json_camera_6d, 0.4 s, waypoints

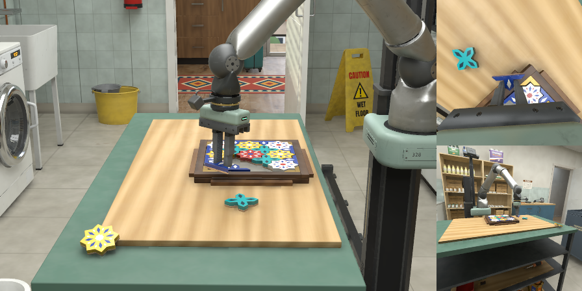R 11 33 1368, -3 96 27, -75 -20 63, 19. Camera 529, -1 -95 -31
{"arm": {"position": [0.011, 0.033, 1.368], "rotation": [-0.659, 0.183, -0.730, -0.752, -0.200, 0.628], "gripper": 0.019}}

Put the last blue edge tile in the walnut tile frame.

{"arm": {"position": [0.067, 0.025, 1.394], "rotation": [-0.402, 0.230, -0.886, -0.916, -0.111, 0.386], "gripper": 0.000}}
